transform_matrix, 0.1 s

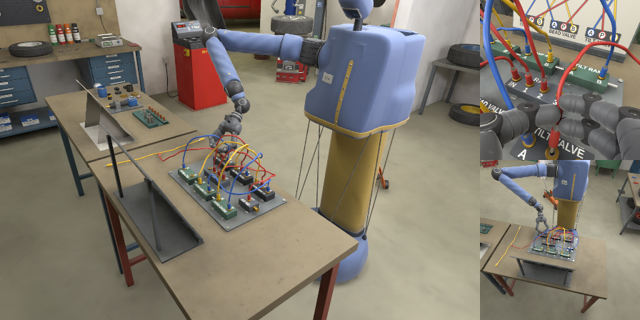R 730 -161 98, 76 31 -57, 37 -93 -1, 0, tips 0 -11 159, 15 8 161, -15 9 160. Base. Camera 1446 938 830, -52 -68 -51, -80 60 1
matrix: 0.529 0.374 0.762 0.730 0.205 -0.927 0.313 -0.161 0.824 -0.009 -0.567 0.098; gripper: 0.000; thumb: 0.000 -0.011 0.159; index: 0.015 0.008 0.161; middle: -0.015 0.009 0.160
base: 0.000 0.000 0.000

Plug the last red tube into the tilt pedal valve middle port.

matrix: 0.526 0.376 0.763 0.731 0.210 -0.927 0.312 -0.162 0.824 -0.004 -0.566 0.096; thumb: 0.000 0.001 0.151; index: 0.015 -0.004 0.154; middle: -0.015 0.001 0.155
